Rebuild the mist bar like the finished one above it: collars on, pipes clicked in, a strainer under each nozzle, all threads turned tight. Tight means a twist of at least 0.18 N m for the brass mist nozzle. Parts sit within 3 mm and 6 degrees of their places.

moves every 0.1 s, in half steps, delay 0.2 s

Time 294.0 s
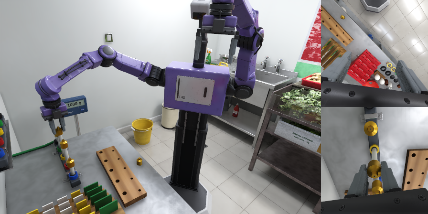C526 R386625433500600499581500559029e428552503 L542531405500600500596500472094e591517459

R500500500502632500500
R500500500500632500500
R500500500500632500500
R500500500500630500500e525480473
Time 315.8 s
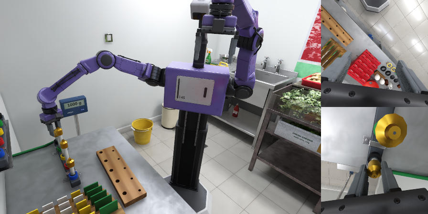C526 R363650463500600500441500419029e428555497 L541531405500600500596500472094e591517459

R500500500500632500500
R500500500500634502500
R500500500500634502500
R500500500500634500500
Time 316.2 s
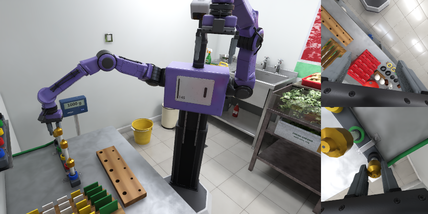C526 R363650463500600500401500485029e431555491 L542531405500600500596500472094e591517459

R500500500500626500500
R500498500502588500500
R500498500500546502500
R500498500500514500500
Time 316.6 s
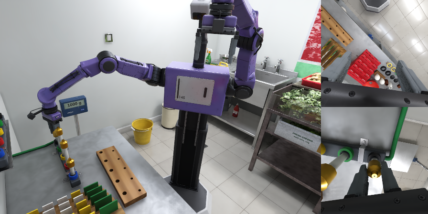C526 R363650463500600500419500559029e433555486 L541531405500600500596500472094e591517459

hold
hold
hold
R500498500500500502510
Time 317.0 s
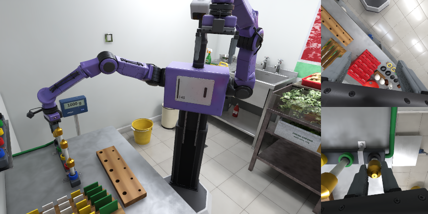C526 R363650463500600500427500568029e434556485 L541531405500600500596500472094e591517459

hold
hold
R500500500
R500500500500492500500
R500500500500456500500
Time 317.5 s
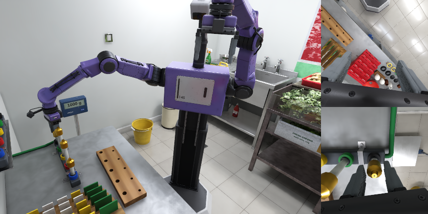C526 R363650463500600500427500568039e434555484 L542531405500600500596500472094e591517459

R500500500500414498500
R500500500500382500500e481496532
R500500500500370500500
R500500500500368500500
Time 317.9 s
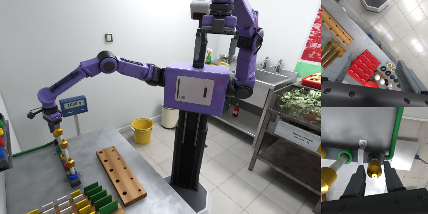C526 R363650463500600500414500551039e434555486 L541531405500600500596500472094e591517459

R500500500500368500500
R500500500500368500500
R502500500500368500500
R502500500500368500500
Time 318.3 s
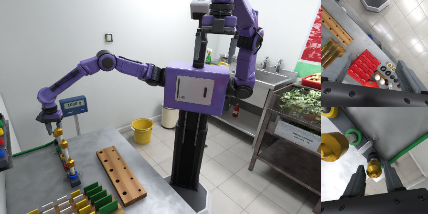C526 R363650463500600500403500476039e431555492 L541531405500600500596500472094e591517459

R502500500500368500500
R502500500500368500500
R500500500500368500500
R500498500500368500500e485510536
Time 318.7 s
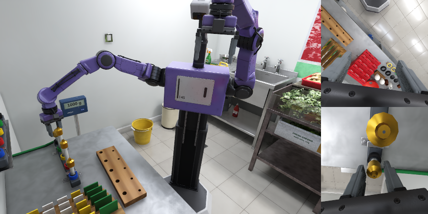C526 R363650463500600500449500414039e428555497 L542531405500600500596500472094e591517459

R500500500500368500500
R502500500500368500500
R502500500500368500500
R502500500500368500500
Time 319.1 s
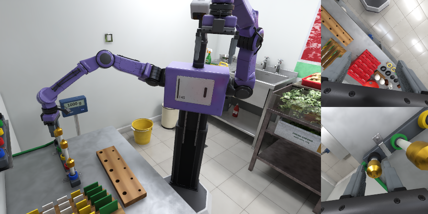C526 R363650463500600500526500403039e426556503 L541531405500600500596500472094e591517459

R500498500500368500500e487520534
R500500500500368500500
R500500500500368500500
R502500500500368500500
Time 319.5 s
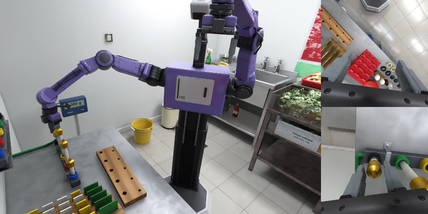C526 R363650463500600500587500450039e424559508 L542531405500600500596500472094e591517459

R502500500500368500500
R502500500500368500500e491526526
R500500500500368500500
R500500502500368500500
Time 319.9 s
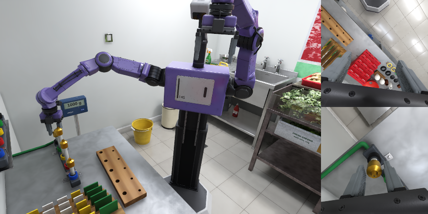C526 R363650463500600500596500527039e422563513 L541531405500600500596500472094e591517459

R500500502500368500500
R500500500498368500500
R500500500498374500500
R500498500500410500500
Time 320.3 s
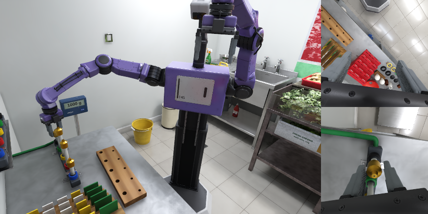C526 R363650463500600500548499588039e421567517 L541531405500600500596500472094e591517459

hold
R500500500500486500500
hold
hold
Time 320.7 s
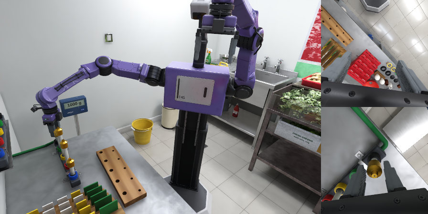C526 R363650463500600500492500600039e420569519 L541531405500600500596500472094e591517459

R500498500500500500483
hold
hold
hold
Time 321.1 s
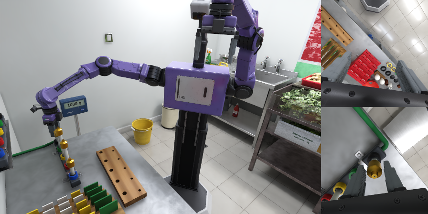C526 R363650463500600500491500600034e420569519 L541531405500600500596500472094e591517459

R502498500500508500500
R502498500500544500500
R502498500500588502490e500492496
R502500500500618500500
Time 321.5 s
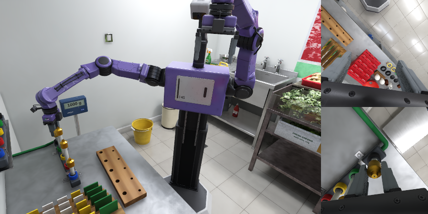C526 R363650463500600500493500600029e420569519 L541531405500600500596500472094e591517459

R502500500500630500500
R502500500500632500500
R502500500502632500500
R502500500500632500500
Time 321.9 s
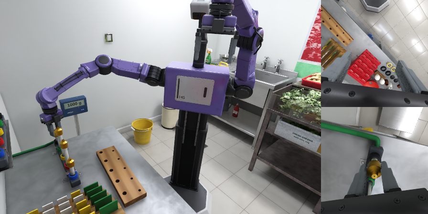C526 R363650463500600500557500582029e421567517 L541531405500600500596500472094e591517459

R502500500500632500500e506480478
R502500500500634500500
R500498500502634500500
R500498500500632500500
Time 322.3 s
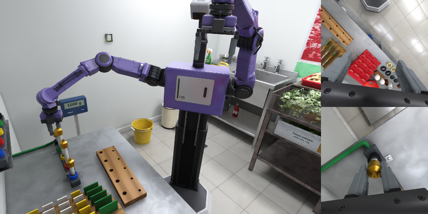C526 R363650463500600500599500517029e422563514 L541531405500600500596500472094e591517459

R500500500500632500500
R500498500500632500500e511484472
R500498500500632500500
R500498500500632500500
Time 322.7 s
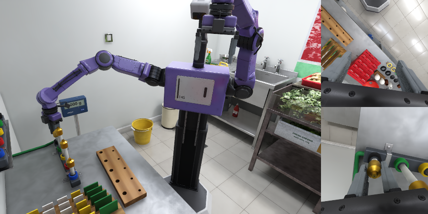C526 R363650463500600500581500442029e424559508 L542531405500600500596500472094e591517459

R500498500500632500500
R500498500500634500500
R500498500500632500500
R500498500500632500500e511492468
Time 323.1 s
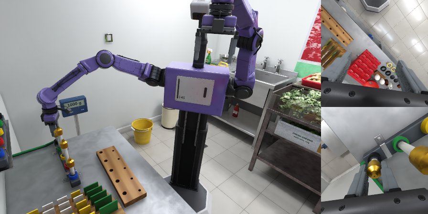C526 R363650463500600500516500401029e426557503 L541531405500600500596500472094e591517459

R500498500500632500500
R500498500500632500500
R500498500500632500500
R500498500502632500500
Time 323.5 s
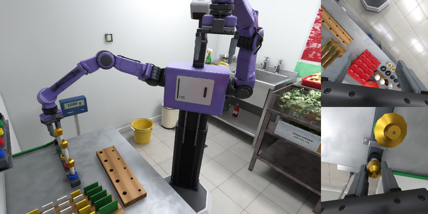C526 R363650463500600500440500420029e428555497 L541531405500600500596500472094e591517459

R500498500502632500500
R500498500502632500500
R500498500500632502500
R500498500500634502500
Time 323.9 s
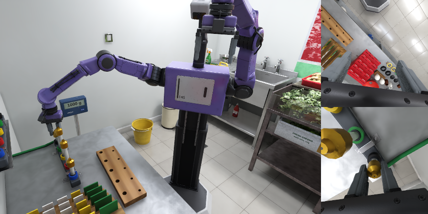C526 R363651463500600500401500486029e431555491 L541531405500600500596500472094e591517459

R500498500500626500500
R500498500500588500500
R500498500500546500500
hold
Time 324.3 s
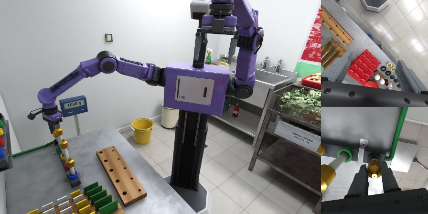C526 R363651463500600500419500559029e433556486 L541531405500600500596500472094e591517459

hold
hold
R500498500500500500510
hold
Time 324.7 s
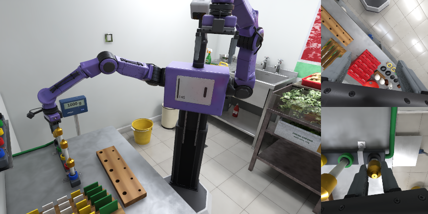C526 R363651463500600500427500568029e434556484 L541531405500600500596500472094e591517459

hold
hold
R500500502500492500500
R500500502500456500500
R500500500500414500500
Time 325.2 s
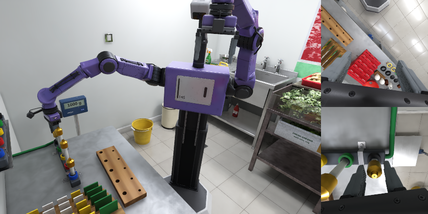C526 R363650463500600500427500568039e434556485 L541531405500600500596500472094e591517459

R500500500500382500500e487494530
R500498498500370500500
R500500500500368500500
R500500500500368500500
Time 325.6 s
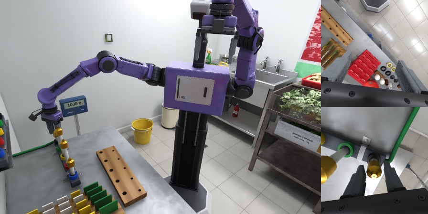C526 R363650463500600500403500525039e433555487 L542531405500600500596500472094e591517459

R502500500500368500500
R502498500500366500500
R502500500500366500500
R502500498500368500500
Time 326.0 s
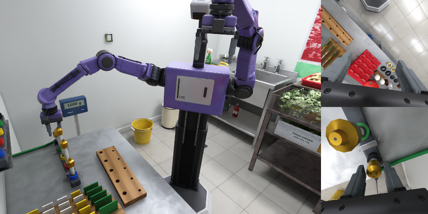C526 R363650463500600500414500448039e430555493 L541531405500600500596500472094e591517459

R500500500500368500500e483508538
R500500500500368500500
R500500500500368500500
R502500500500368500500
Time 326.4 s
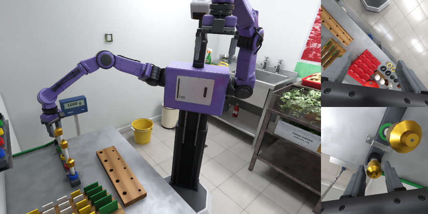C526 R363650463500600500477500403039e428555498 L542531405500600500596500472094e591517459

R502498498500368500500
R502498500500368500500
R502500500500368500500e487518534
R500500500500368500500
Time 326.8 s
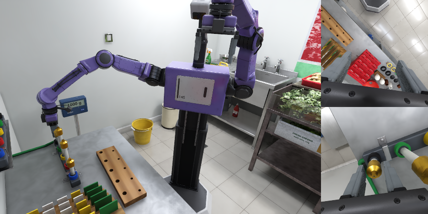C526 R363650463500600500553500415039e425557504 L541531405500600500596500472094e591517459

R500500500500368500500
R500500500500368500500
R502500500500368500500e489524528
R502500500500368500500
